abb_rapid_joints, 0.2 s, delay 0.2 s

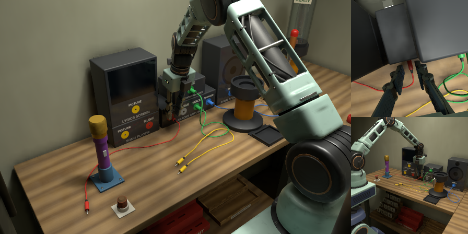R joints 1 47 -17 84 23 41 -28, 648 -119 75, 20 0 -98, 1 -100 0, 29. Torso joints 322. Base. Camera -145 456 671, 68 -50 -53, -60 -80 -1
MoveAbsJ [0.8,46.8,-17.1,83.8,22.8,41.1,-28.0], vmax, fine, tool0;
g_MoveTo 28.8;
Set_torso [322.5];
Set_base [0.0,0.0,0.0];

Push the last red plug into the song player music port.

MoveAbsJ [2.3,35.2,-10.0,95.3,18.8,41.0,-45.9], vmax, fine, tool0;
Set_base [-0.1,0.0,0.0];
